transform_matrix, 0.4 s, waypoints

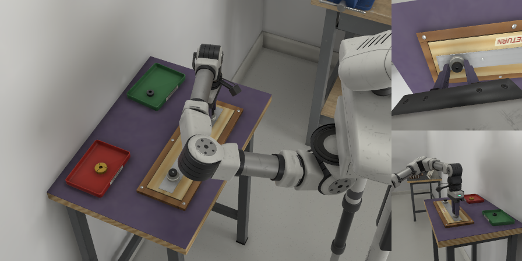R 568 -292 46, 0 0 -100, 26 96 0, 33. Base. Camera 492 1043 1496, 6 -65 -75, -100 -6 -3
matrix: -0.964 0.265 0.004 0.568 0.265 0.964 -0.002 -0.292 -0.004 -0.001 -1.000 0.046; gripper: 0.033
base: 0.000 0.000 0.000

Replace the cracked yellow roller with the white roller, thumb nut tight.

matrix: -0.782 -0.624 0.010 0.568 -0.624 0.782 0.001 -0.291 -0.008 -0.006 -1.000 0.047
